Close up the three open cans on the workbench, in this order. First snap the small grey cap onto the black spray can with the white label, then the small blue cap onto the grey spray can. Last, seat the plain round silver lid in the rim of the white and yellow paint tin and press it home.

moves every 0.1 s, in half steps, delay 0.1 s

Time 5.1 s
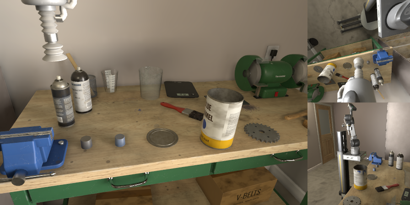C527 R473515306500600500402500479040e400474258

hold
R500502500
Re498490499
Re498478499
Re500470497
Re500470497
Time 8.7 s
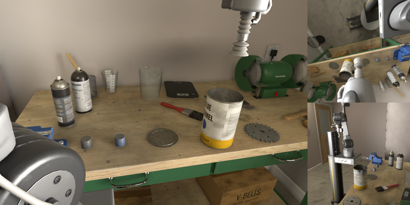C527 R529515319500600500402500478040e456466271

R480516518
R463528530
R450538545
R439546554
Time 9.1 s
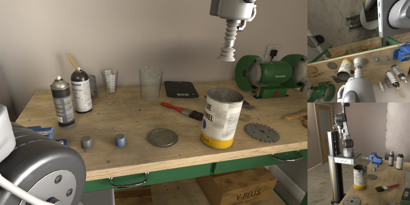C527 R523519324500600500402500478040e455466269

R432550560
R429554560
R430556563
R430556563
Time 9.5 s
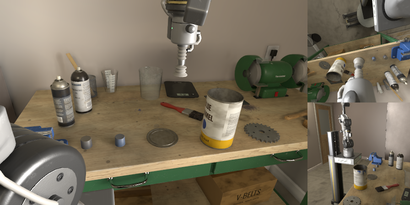C527 R507531337500600500402500478040e455466270

R431554561
R432556560502498501500
R432556560
R429556560
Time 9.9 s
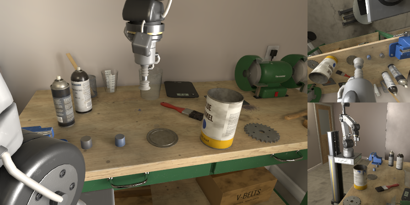C527 R492544351500600500403500478040e458464278

R431558561
R432560560
R433560558
R433560558
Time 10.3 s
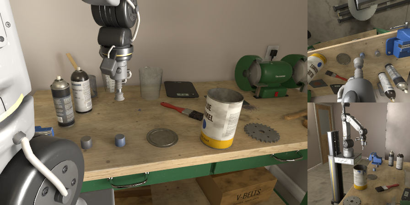C527 R477557364500600499403500478040e462463293

R434560561
R435562559
R436566558
R437568556
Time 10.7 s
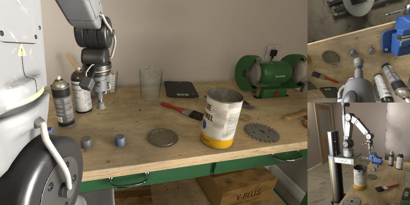C527 R462571377500600499403500478040e463466313

R440570553
R450568545
R461562536
R476548522
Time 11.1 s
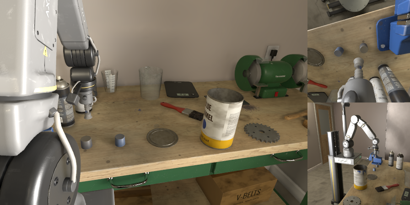C527 R449586388500600499403500478040e460473331

R487534511
R496516502
R500504500
hold
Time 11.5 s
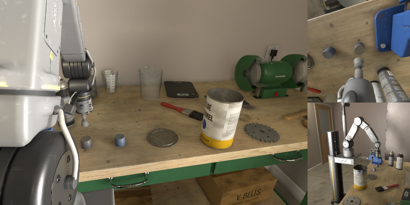C527 R447592390500600500403500478040e459476335

hold
R500506500
R498516499
R498530496
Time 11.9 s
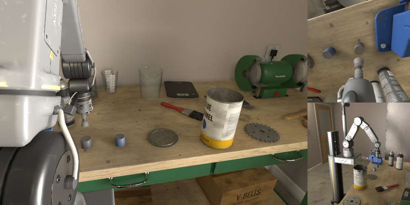C527 R447593390500600500403500478040e459476336

R498540496
R500546497
R498544499
R500534500
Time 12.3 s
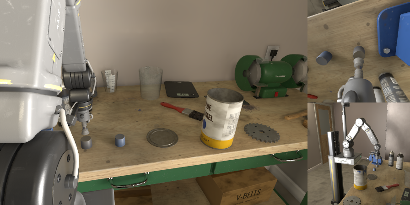C527 R446602389500600500403500478040e458481343

R500522500
R500510500
R500504500
R500502500500500500460
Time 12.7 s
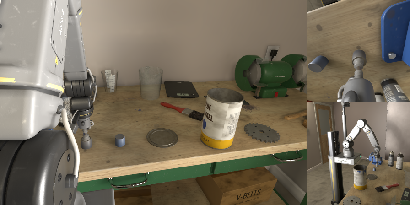C527 R446606389500600500403500478040e458483345

R500502500
hold
R500502500
hold
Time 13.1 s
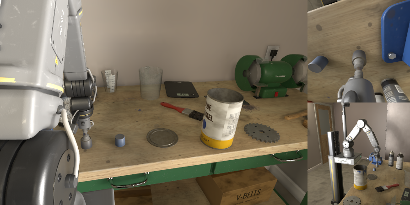C527 R446607389500600500403500478000e458483345

hold
hold
hold
R499490502
R498474503
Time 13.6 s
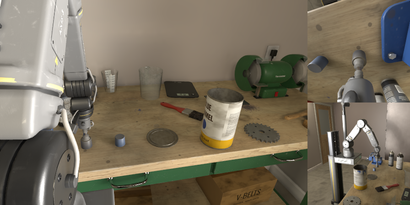C527 R446606389500600500403500478000e458482344

R495452511
R495434521
R490422535
R484414545
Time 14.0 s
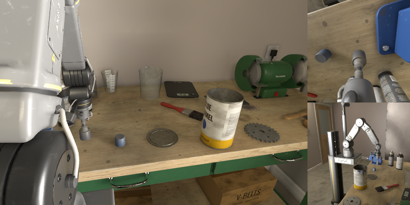C527 R445595393500600500403500478000e458477338

R480414555
R478418558
R477422562
R478424565
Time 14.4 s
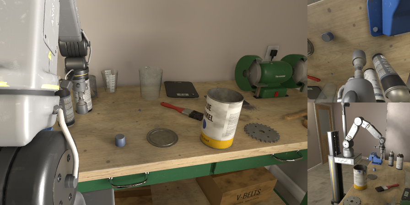C527 R441575405500600500403500478000e458476336

R475428568
R476430571
R474432573
R473434574
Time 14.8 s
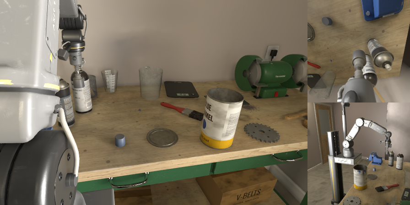C527 R435559421500600499403500478000e455481342

R474438577
R473442579
R472452576
R476468567
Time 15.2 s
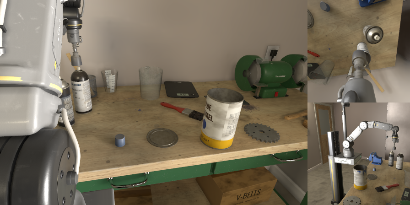C527 R429545438500600499403500478000e451494355

R484490545
R491506526
R496508512
hold
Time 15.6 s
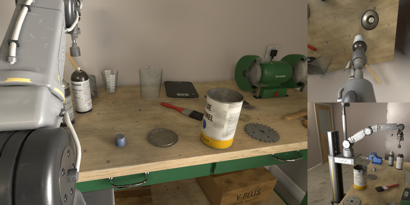C527 R426544446500600500403500478000e447506362

hold
hold
R500506503
R500512507
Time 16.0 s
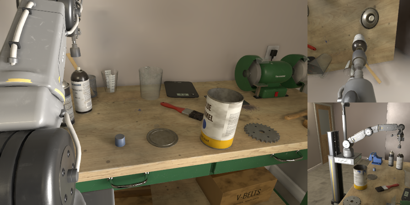C527 R426544447500600500403500478000e447506363

R498522513
R497532518
R497542518
R497548515
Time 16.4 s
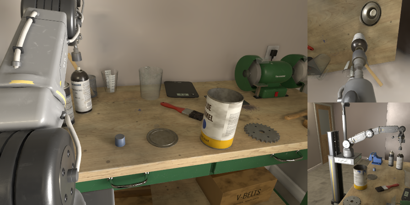C527 R426551450500600500403500478000e446512366

R499542509
R499534504
R502528501
R500526500
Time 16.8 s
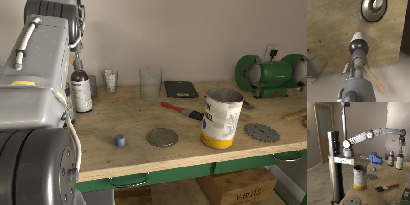C527 R425560451500600500403500478000e447514366

R500516500
hold
hold
R499516502
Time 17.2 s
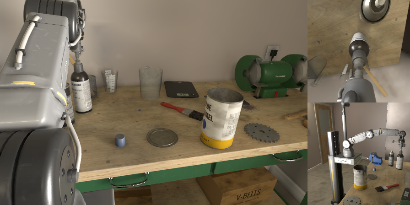C527 R425561451500600500403500478000e447513366

R499524502
R499534502
R500540500
R500536500
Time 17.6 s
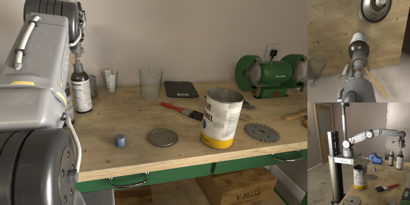C527 R425562451500600501403500478000e447513366

hold
R499524502
R500516500
R500506500
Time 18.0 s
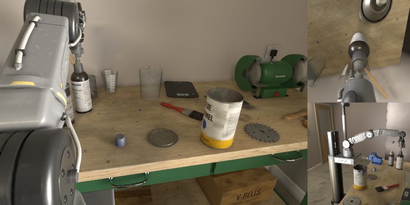C527 R425562451500600501403500478000e447513366

R500498500
R500492500
R500490500
R500492500
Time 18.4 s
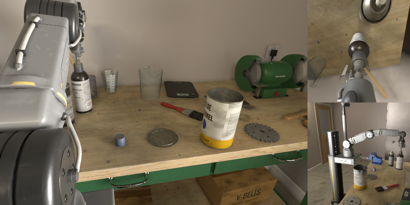C527 R425561451500600500403500478000e447514366

hold
hold
R500504500
R500510500500500500530
hold
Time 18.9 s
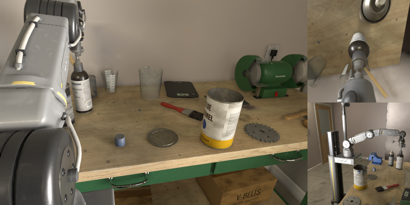C527 R425562451500600500403500478000e447514366

hold
R499504502
hold
hold
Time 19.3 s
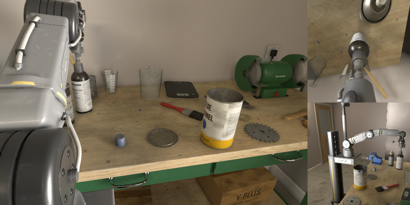C527 R425562451500600500403500478040e447514366

hold
hold
R502496497
R507484490
R524478473
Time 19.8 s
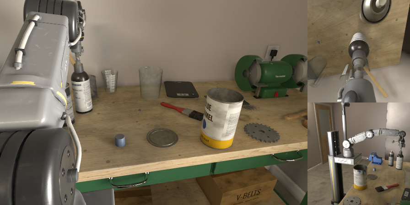C527 R426560450500600500403500478040e447511365

R541476453e540410455
R557484435
R564498425
R565510421
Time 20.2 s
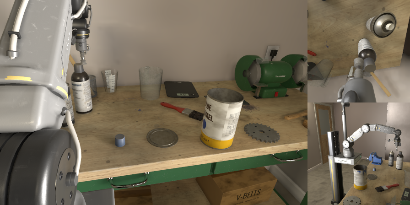C527 R438557437500600500403500478040e456491353

R565516421
R566524422
R567530425
R563536427
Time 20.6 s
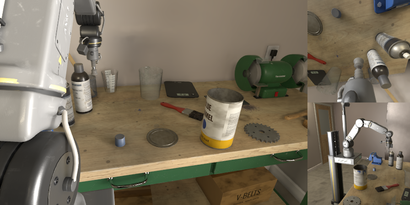C527 R452562420500600500403500478040e463479340

R562540428
R559548429
R556554432
R552562439
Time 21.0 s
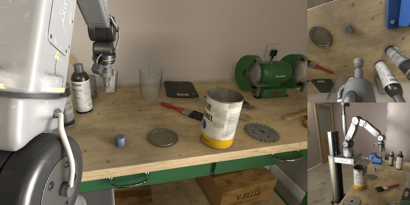C527 R466573404500600500403500478040e467474332

R546570447
R535572461
R522568476
R509552487
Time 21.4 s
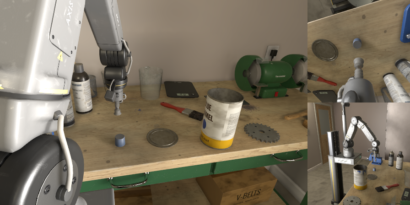C527 R473588395500600500403500478040e470476335

R504532495
R501516498
hold
hold
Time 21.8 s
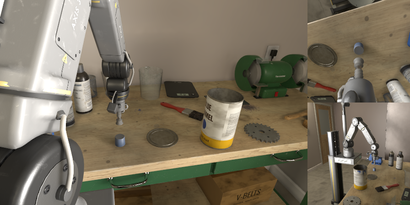C527 R474593394500600500403500478040e471477337

hold
R500508500
R500516497
R500528497
R500540497
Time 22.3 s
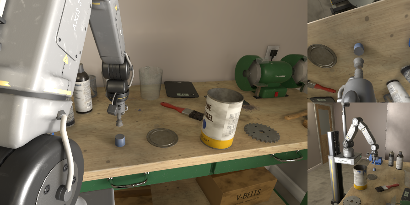C527 R474595394500600500403500478040e471479339

R500546500
R500544500
R500532500
R500520500
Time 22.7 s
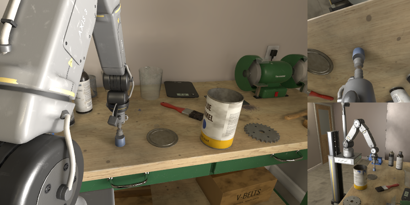C527 R474605394500600500403500478040e472483345

R500510500
hold
hold
R500502500500500500460
hold
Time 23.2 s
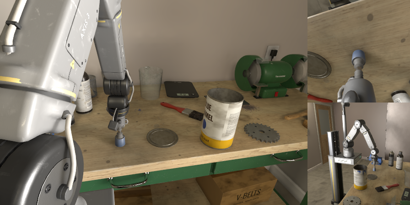C527 R474606394500600500403500478040e472484346

hold
hold
hold
hold
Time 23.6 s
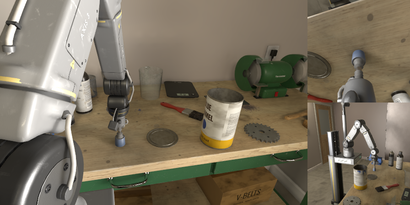C527 R474607394500600500403500478000e472484346

R500502500
hold
hold
R498490499
R496472502
